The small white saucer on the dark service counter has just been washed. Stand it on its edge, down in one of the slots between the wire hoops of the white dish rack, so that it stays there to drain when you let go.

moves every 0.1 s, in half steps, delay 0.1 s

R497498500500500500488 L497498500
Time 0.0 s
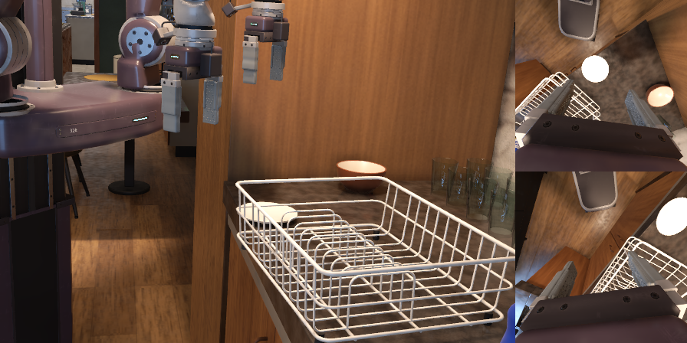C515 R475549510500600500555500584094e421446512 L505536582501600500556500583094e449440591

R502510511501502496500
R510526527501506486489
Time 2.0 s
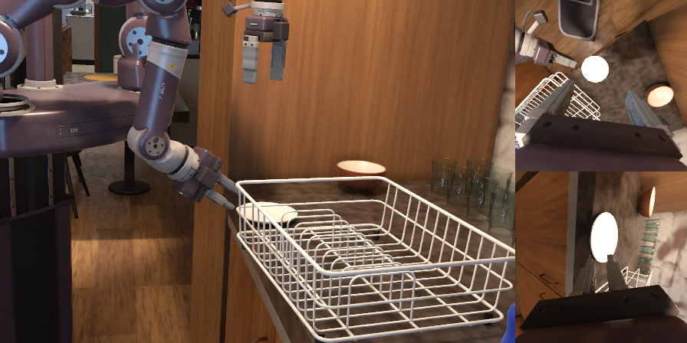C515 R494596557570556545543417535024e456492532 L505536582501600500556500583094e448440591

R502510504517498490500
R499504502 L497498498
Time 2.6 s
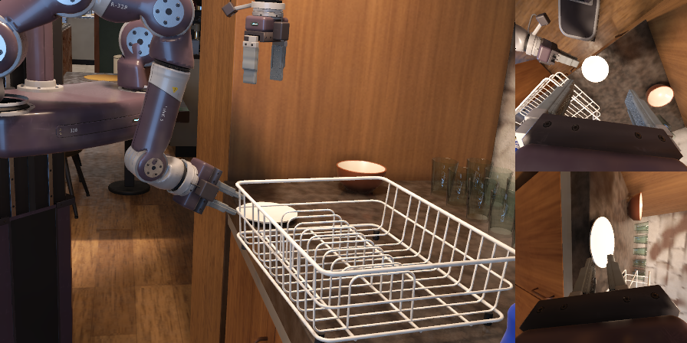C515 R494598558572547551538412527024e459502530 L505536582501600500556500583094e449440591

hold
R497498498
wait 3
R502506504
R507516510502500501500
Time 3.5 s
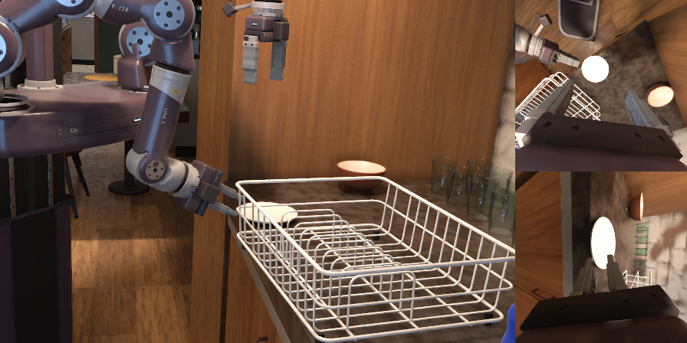C515 R495600559572547551538412527024e459504531 L505536582501600500556500583094e449440591

R512520514
R516508515
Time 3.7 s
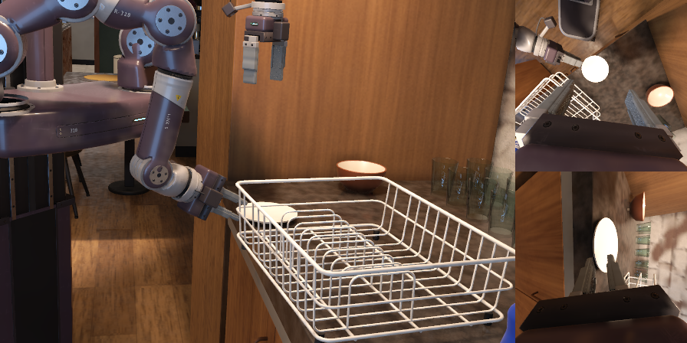C515 R497603561572547551539412527024e460506532 L505536582501600500556500583094e449440591

R519500514
R522498514
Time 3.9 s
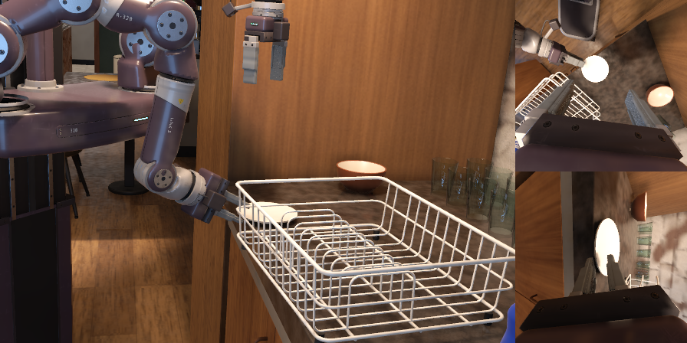C515 R499604563572547551539412527024e460508533 L505536582501600500556500583094e449440591

R517498510
R510500507
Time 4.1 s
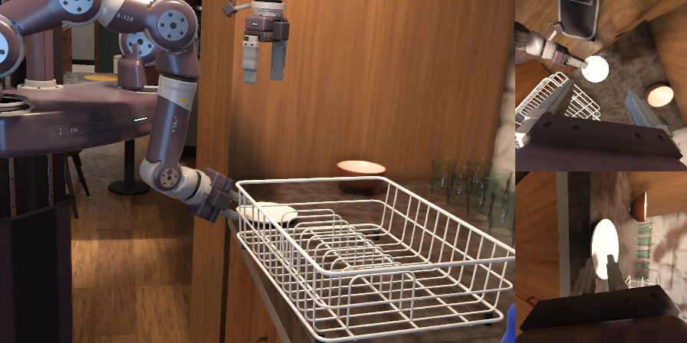C515 R501604564572547551539412527024e460508534 L505536582501600500556500583094e449440591

R504498505
hold
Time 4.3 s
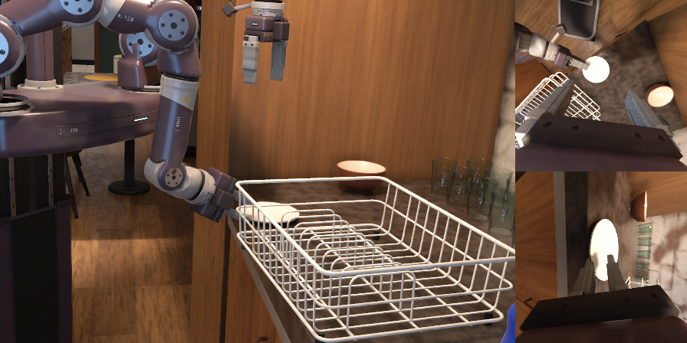C515 R503604565572547551539412527024e460508535 L505536582501600500556500583094e449440591

hold
R498498499500500500476
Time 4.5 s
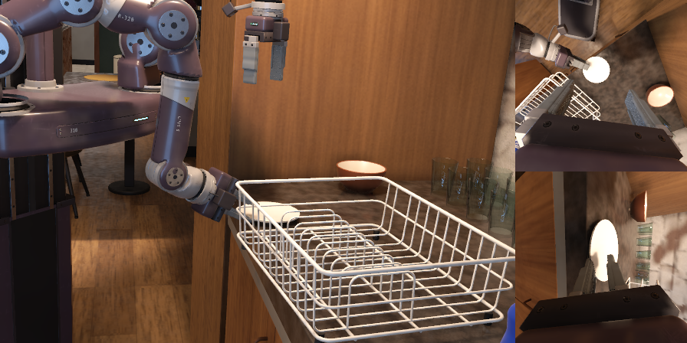C515 R503604566572547551539412527024e460508535 L505536582501600500556500583094e449440591

hold
hold
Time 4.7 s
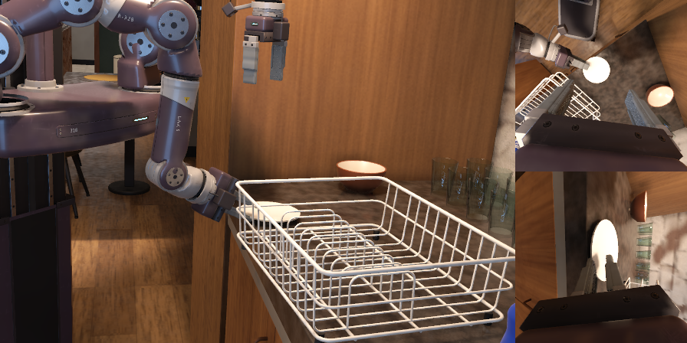C515 R503604566572547551539412527004e460508535 L505536582501600500556500583094e449440591

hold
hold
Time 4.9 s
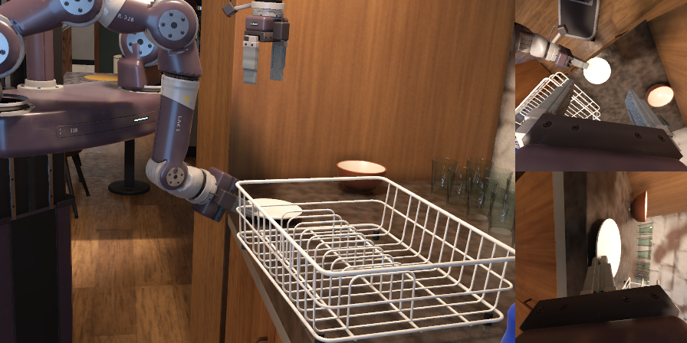C515 R503604566572548551539412527003e460507535 L505536582501600500556500583094e449440591

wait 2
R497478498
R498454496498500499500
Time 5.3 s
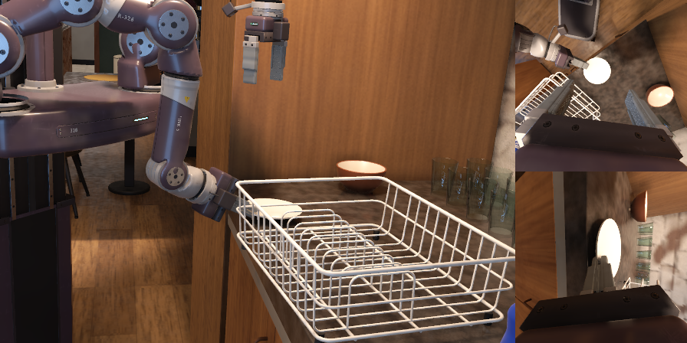C515 R503604566572548551539412527003e460507535 L505536582501600500556500583094e449440591

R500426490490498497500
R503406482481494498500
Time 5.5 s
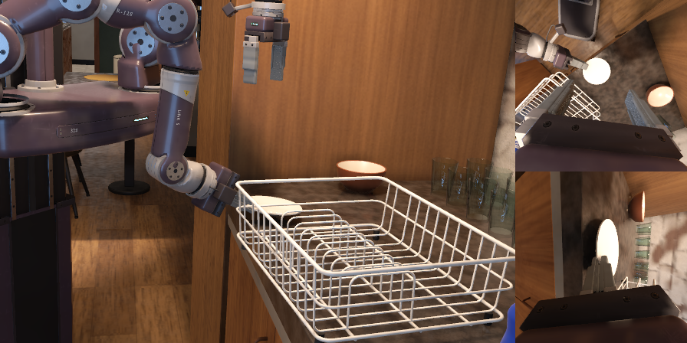C515 R503600565572548551539412527006e459503535 L505536582501600500556500583094e449440591

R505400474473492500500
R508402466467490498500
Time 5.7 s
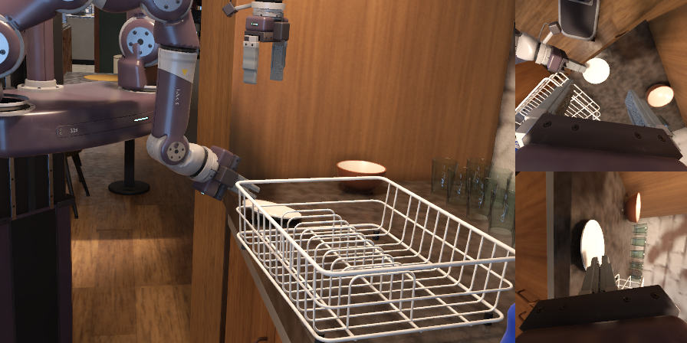C515 R504590564571550549538414534000e456492533 L505536582500600500556500583094e449440591

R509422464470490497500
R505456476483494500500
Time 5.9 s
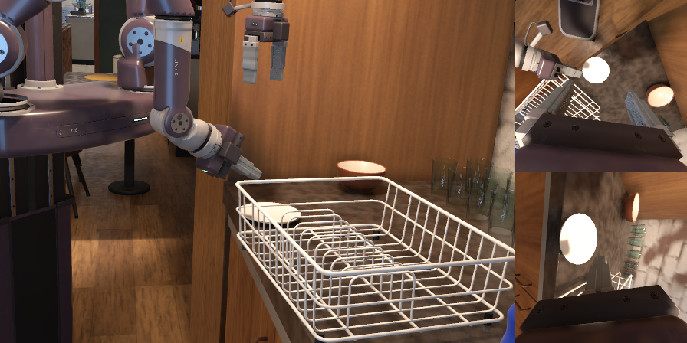C515 R504580560570555545536418545000e452480530 L505536582500600500556500583094e449440591

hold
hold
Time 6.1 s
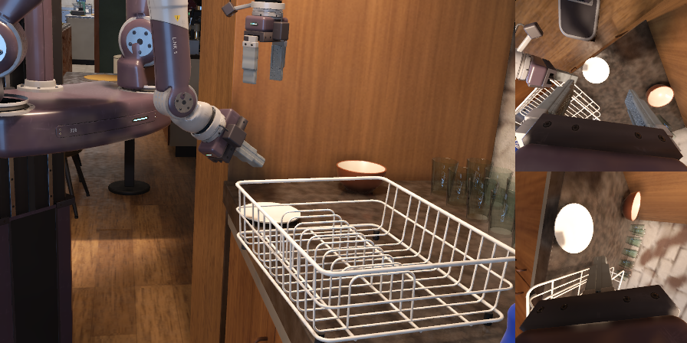C515 R505575557569558543534421551000e449474528 L505536582501600500556500583094e449440591

R497500500500500500524
R486506502507502500500
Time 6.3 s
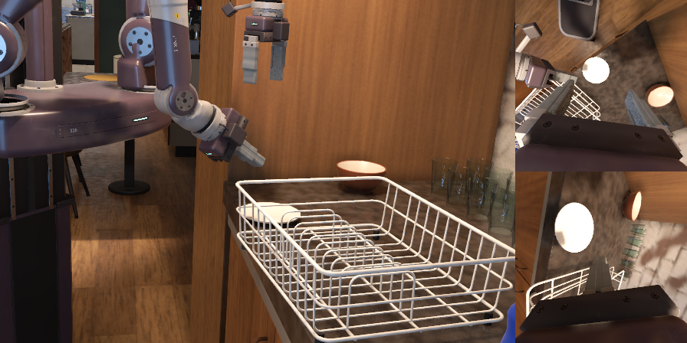C515 R505575557569558543534422552000e448474528 L505536582501600500556500583094e449440591

R473518503514504501500
R465542504520506500500
